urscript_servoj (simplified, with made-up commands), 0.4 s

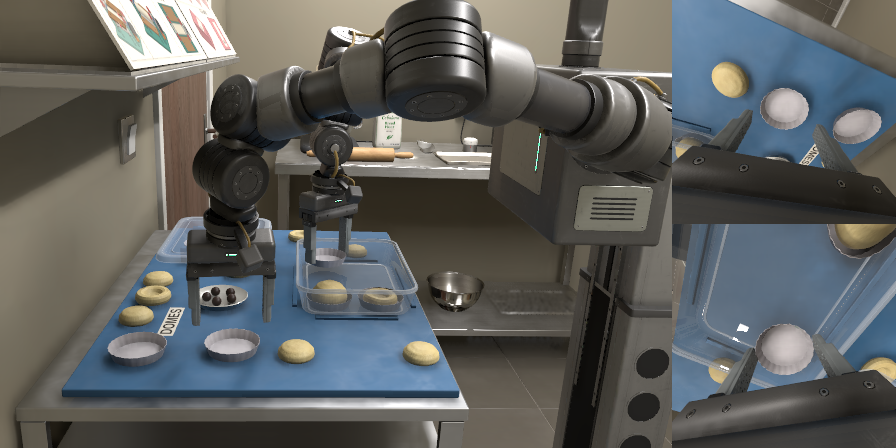R joints 105 5 -110 102 -69 11 -125, 474 -41 50, 0 0 -100, 75 66 0, 77. L joints 109 30 -126 79 -58 26 59, 620 285 71, 2 -17 -98, 99 14 0, 85. Torso joints 740. Base. Camera 531 1061 430, -6 -96 -28, -100 5 4
right: servoj([1.8272, 0.0829, -1.9160, 1.7779, -1.2045, 0.1885, -2.1794])
right: rq_move(76)
left: servoj([1.9020, 0.5296, -2.1911, 1.3749, -1.0204, 0.4594, 1.0285])
left: rq_move(59)
set_torso([0.740])
set_base([0.000, 0.000, 0.0000])

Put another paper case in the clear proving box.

right: servoj([1.8007, 0.0817, -1.9312, 1.7722, -1.1921, 0.1595, -2.1880])
right: rq_move(71)
set_base([0.000, 0.000, -0.0001])
